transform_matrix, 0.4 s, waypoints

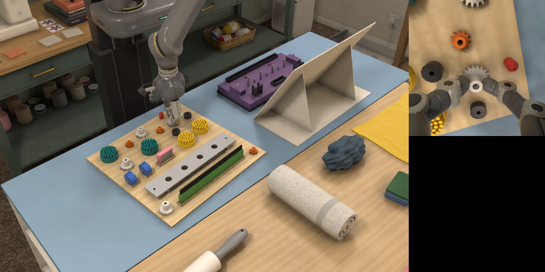R 481 -79 901, -6 2 -100, -98 17 6, 13, tips 0 -21 175, 30 113 166, 0 16 177, -30 113 166. Base. Camera 1562 -632 1808, -65 41 -64, 56 83 -4
matrix: -0.168 -0.984 -0.063 0.481 -0.986 0.168 0.015 -0.079 -0.005 0.064 -0.998 0.901; gripper: 0.013; thumb: 0.000 -0.021 0.175; index: 0.030 0.113 0.166; middle: 0.000 0.016 0.177; ring: -0.030 0.113 0.166
base: 0.000 0.000 0.000

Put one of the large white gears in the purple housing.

matrix: -0.168 -0.984 -0.063 0.480 -0.986 0.168 0.015 -0.072 -0.005 0.064 -0.998 0.922; gripper: 0.000; thumb: 0.000 -0.014 0.173; index: 0.030 0.100 0.175; middle: 0.000 0.006 0.174; ring: -0.030 0.100 0.175
